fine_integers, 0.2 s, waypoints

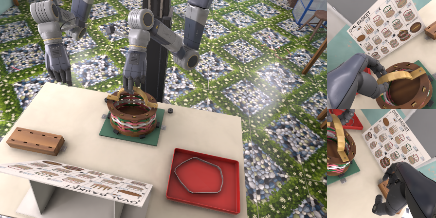R 428 -233 217, 0 1 -100, 87 49 0, 24, tips 16 20 107, 17 74 108, 6 43 74, -10 40 66, -21 39 59. L 417 1 224, 2 1 -100, -100 -2 -2, 16, tips 15 -31 124, 24 -62 126, 6 -63 125, -10 -42 56, -22 -41 51. Base. Camera 977 170 813, -63 -5 -77, -16 98 7
42770,-23257,21679,-15820,-27110,-81,2398,1642,1966,10657,1685,7382,10808,599,4347,7391,-979,4048,6583,-2146,3866,5926,41670,92,22389,-22315,21865,-151,1580,1534,-3134,12407,2389,-6155,12551,621,-6273,12481,-993,-4225,5609,-2168,-4141,5105,0,0,0

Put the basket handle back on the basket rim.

42775,-23262,21678,-15821,-27111,-77,2404,1655,2039,10658,1683,7387,10803,601,4348,7402,-985,4042,6520,-2100,3915,5879,41663,83,21636,-22315,21864,-159,134,1713,-3977,12165,2288,-5600,12406,591,-5939,12336,-999,-4286,5595,-2105,-4064,5172,5,4,-1
